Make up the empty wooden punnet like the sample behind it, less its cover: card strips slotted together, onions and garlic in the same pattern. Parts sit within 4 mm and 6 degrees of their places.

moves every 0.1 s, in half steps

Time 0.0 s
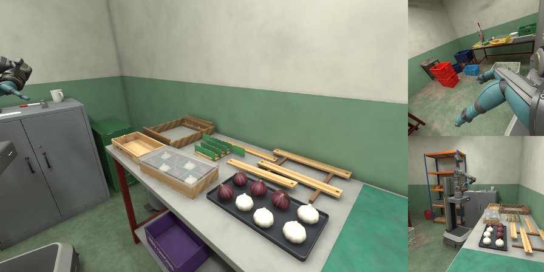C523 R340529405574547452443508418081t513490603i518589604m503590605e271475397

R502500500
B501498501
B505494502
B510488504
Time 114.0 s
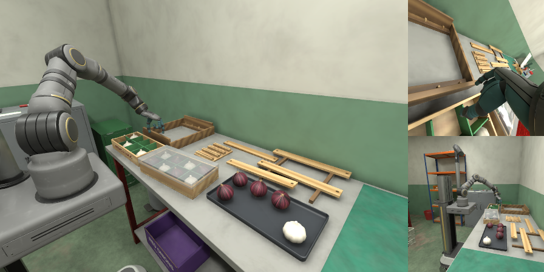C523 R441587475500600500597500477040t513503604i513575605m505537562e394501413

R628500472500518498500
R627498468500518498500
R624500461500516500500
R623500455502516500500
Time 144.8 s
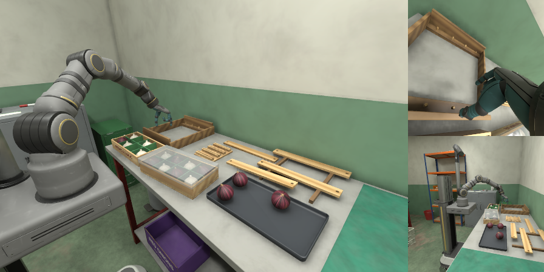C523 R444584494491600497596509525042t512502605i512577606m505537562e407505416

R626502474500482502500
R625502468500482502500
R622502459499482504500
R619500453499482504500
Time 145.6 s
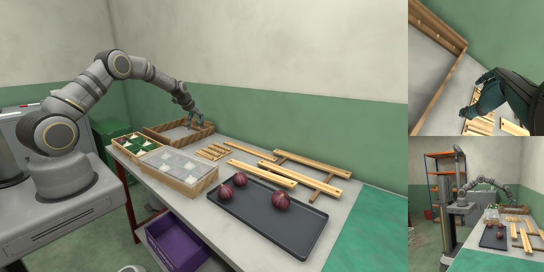C523 R490585478488599493587514547042t512502605i512577606m505537562e432505407

R600502421502480502500
R593502414502480502500
R588502407502480502500
R581502402502480502500
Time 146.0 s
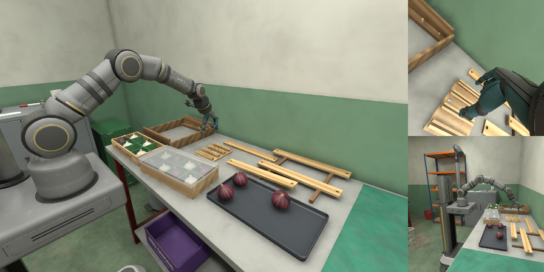C523 R505586465487599492581515557042t512502605i512577606m505537562e443505397

R576502397502480500500
R568504392502482498500e548498417
R561504386504482499500e543498412
R554502383505480497500e536498407
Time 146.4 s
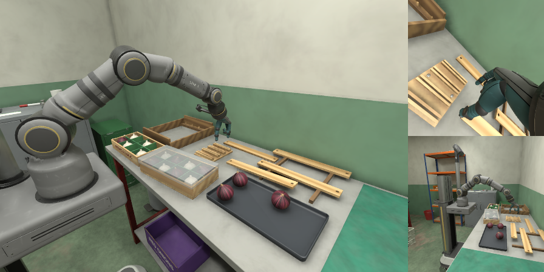C523 R518586447488599492574514566042t512502605i512577606m505537562e452505383

R546502382507480495500
R538502379507480493500
R531504375508480491500
R523506374508480491500
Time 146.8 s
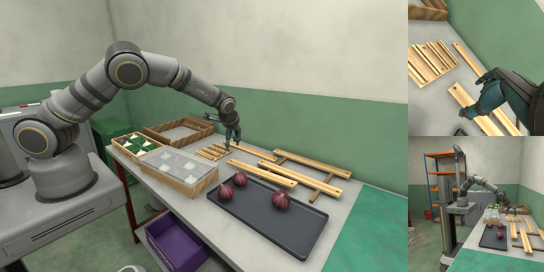C523 R527587423493600496564508576042t512502605i512577606m505537562e456504365

R514506375508482491500
R507510382508482491500
R503514393505484493500
R498520413503486494500
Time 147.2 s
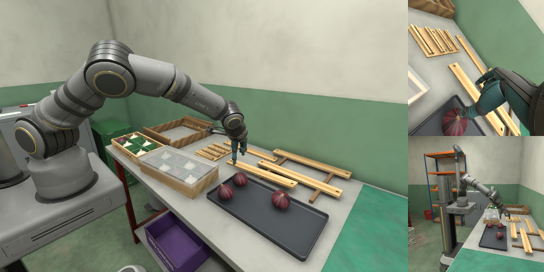C523 R529589401499600500555501583042t512502605i512577606m505537562e455506347

R497524435502490498500
R496526461
R499524482500498500500
R501516496
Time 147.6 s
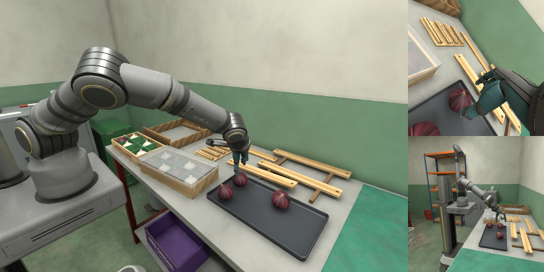C523 R528593393500600501552499586042t512502605i512577606m505537562e455509339

hold
R500502500
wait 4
R500500502
hold
hold
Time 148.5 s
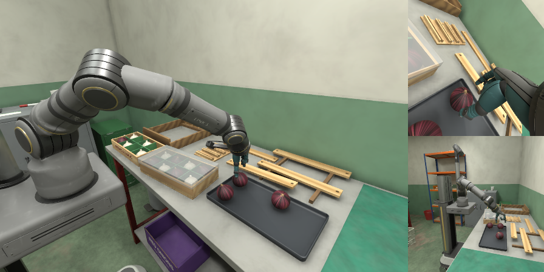C523 R528594392500600501552499586042t512502605i512577606m505537562e455510339

R498514502
R498526502
R498538502
R500538502498500500500
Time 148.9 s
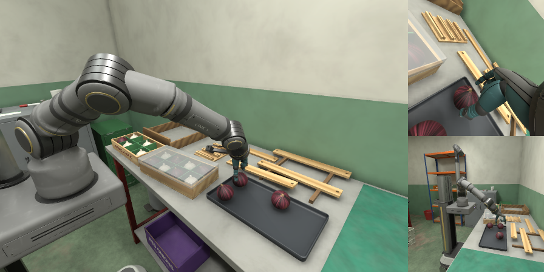C523 R528598393500600501552499586042t512502605i512577606m505537562e456512339

R500530502
R500522502
R500510500500500500500
hold
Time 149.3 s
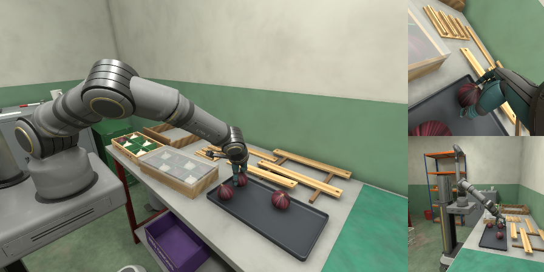C523 R528603393500600500551500586042t512502605i512577606m505537562e457514340

hold
Rt500502500
Rt500504500i500497500
Rt500504500
Rt500504500
Rt500503500i500497500
Rt500503500
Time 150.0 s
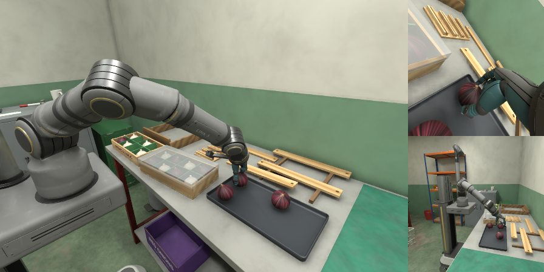C523 R528603393500600500551500586036t512507605i512574606m505537562e457514340

Rt500503500i500497500
Rt500503500i500497500
Rt500502500i500499500
Rt501507500i501493500m500500498
Rt501512499i501488499m500500497
Rt501512499i501487499
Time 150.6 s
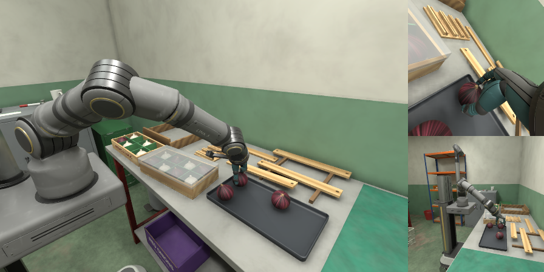C523 R528603393500600500551500586032t513509605i513571606m505537561e457514340

R500498500t501514499i501486499m500500497
R500486500t501515498
R500470500m500500497
R500446502
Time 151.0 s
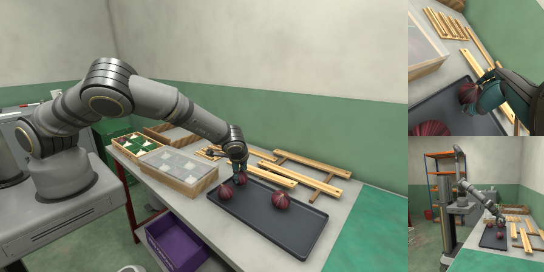C523 R528602393500600500551500586032t513510605i513571606m505537558e457513340

R495426505500496500500
R475416518500486500500m500500498
R452416531500474500500
R432434544500464500500
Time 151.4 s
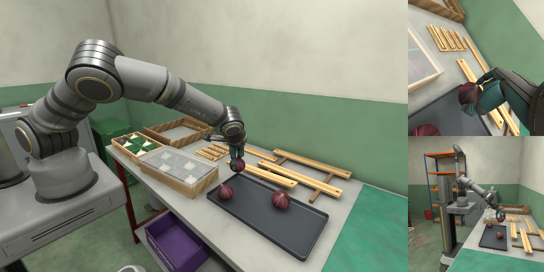C523 R524587395500600500545500589032t513510604i513571606m505537555e452505340

R423456552500460502500m500501498
R418478555500458502500
R416488555500456502500
R416496553500454500500
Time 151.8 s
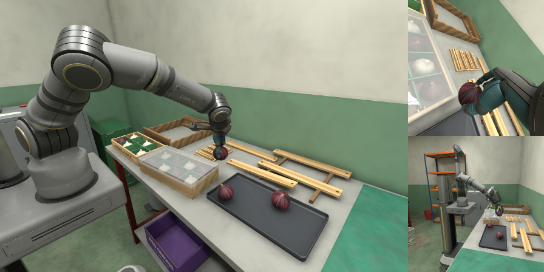C523 R510581405500600500521500598032t513510604i513571606m505538553e448500340

R416498553500454500500
R414500553500456500500
R414500553500456502500
R414500553500456502500
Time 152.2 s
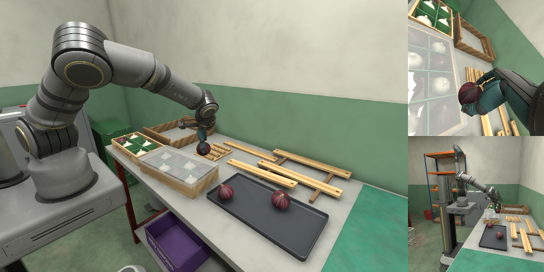C523 R494581414500600500493500600032t513510604i513571606m505538553e448499340

R414500553502456502500
R415500551502456500500
R415498551500456500500
R415498551500456500500e513506520
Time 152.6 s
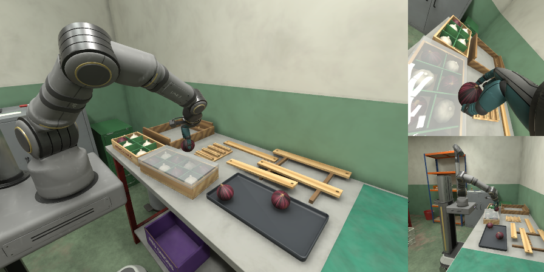C523 R479581424500600500466500594032t513510604i513571606m505538553e449499343

R415498551500456502500
R413500551500456502500
R413500549500456502500
R413498549500456500500
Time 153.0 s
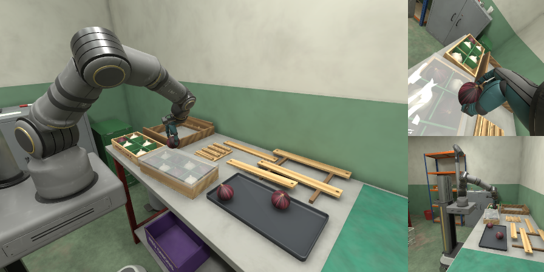C523 R463581433500600500441500581032t513510604i513571606m505538553e452501349

R415498549500456500500
R415500549500456500500
R413500549502456500500
R413498547502456500500
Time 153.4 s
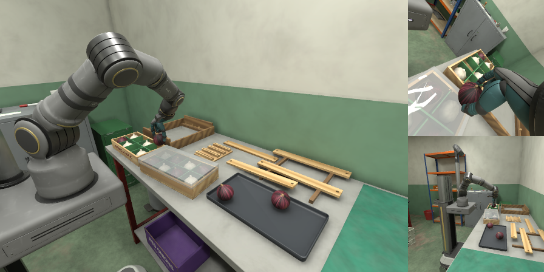C523 R447581442500600500421500562032t513510604i513571606m505538553e454502358

R414498545500456500500
R414498545500456502500
R414500545500456502500
R414502545500458500500
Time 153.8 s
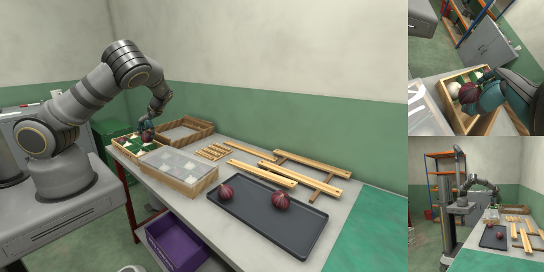C523 R432581450500600500407500538032t513510604i513571606m505538553e456505370

R416504545500458500500
R420508542502460500500
R429514537502462500500
R440524531502470500500
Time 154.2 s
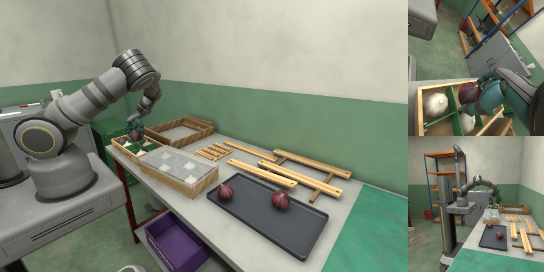C523 R417583458500600500401500513032t513510604i513571606m505538553e454509384

R454530523500476500500
R471532514500486500500
R487526506
R498516502
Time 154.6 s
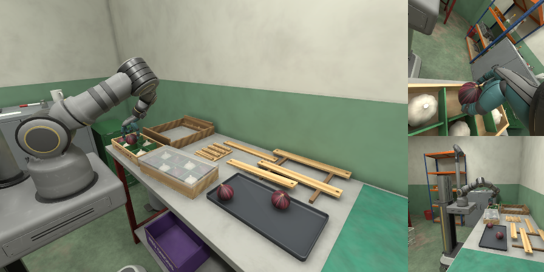C523 R411588461500600500400500502032t513510604i513571606m505538553e453513392

hold
hold
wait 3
R502498498
R503496496
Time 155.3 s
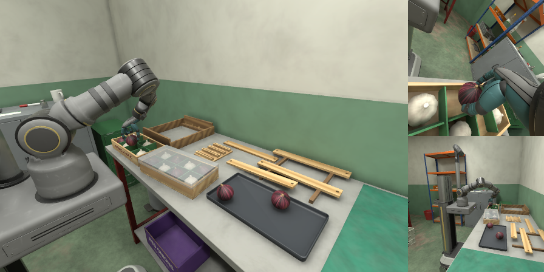C523 R411589461500600500400500502032t513510604i513571606m505538553e453514392

hold
hold
hold
R502512500t501512499i501488499
